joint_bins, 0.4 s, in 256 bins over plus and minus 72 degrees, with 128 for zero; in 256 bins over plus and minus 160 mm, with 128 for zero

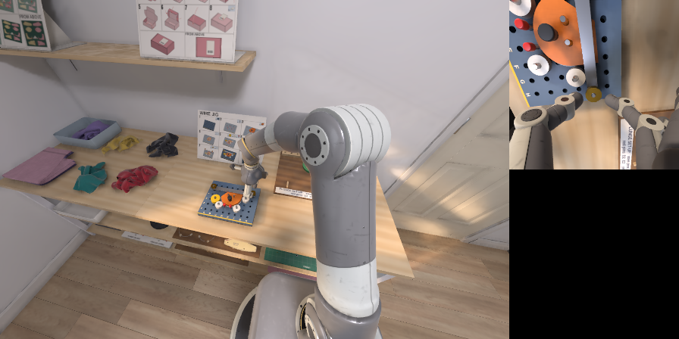R joints -23 28 14 106 -25 54 37, 509 290 84, 4 -1 -100, 99 -16 4, 34, tips 0 -30 175, 30 123 158, 0 28 178, -30 116 164. Torso joints 648. Base. Camera 19 174 758, 67 15 -72, 21 -98 0

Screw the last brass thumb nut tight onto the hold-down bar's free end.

129 119 129 123 127 144 120 84 128 122 129 128 128 128 128 134 128 128 128 128 128 128 128 128
